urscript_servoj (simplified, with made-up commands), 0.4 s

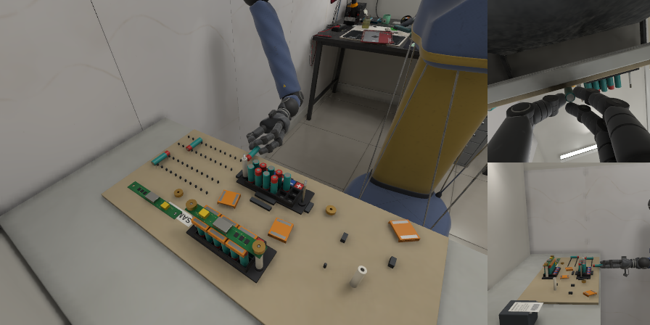R joints 46 78 -124 112 84 -15 -13, 584 -585 29, 100 -4 0, 4 95 31, 3, tips 0 -15 176, 15 17 179, -15 5 176. Torso joints 711. Base. Camera 1147 -312 529, -64 -37 -67, -46 88 -5
servoj([0.8087, 1.3573, -2.1618, 1.9474, 1.4584, -0.2556, -0.2247])
rq_move(249)
set_thumb([0.000, -0.015, 0.176])
set_index([0.015, 0.017, 0.179])
set_middle([-0.015, 0.005, 0.176])
set_torso([0.711])
set_base([0.000, 0.000, 0.0000])

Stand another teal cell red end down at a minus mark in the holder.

servoj([0.8364, 1.4192, -2.1381, 2.0200, 1.3961, -0.2574, -0.2398])
rq_move(255)
set_thumb([0.000, -0.008, 0.173])
set_index([0.015, 0.005, 0.175])
set_middle([-0.015, 0.004, 0.175])
set_base([0.000, 0.000, 0.0002])
